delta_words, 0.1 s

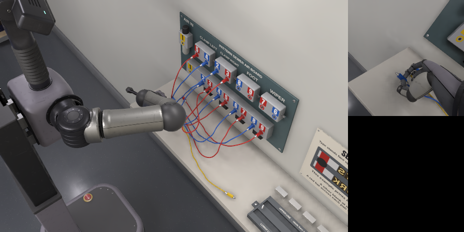R -130 1248 1090, -24 95 22, 70 1 72, 1, tips 16 29 90, 17 47 92, 5 38 53, -9 36 47. Base. Camera 1269, -3 77 63, 100 4 0

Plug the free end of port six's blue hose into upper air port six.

R left 24 down 5 near 57 cw 10 tipleft 2 close 1t502510495i501491494m500500500r500500500
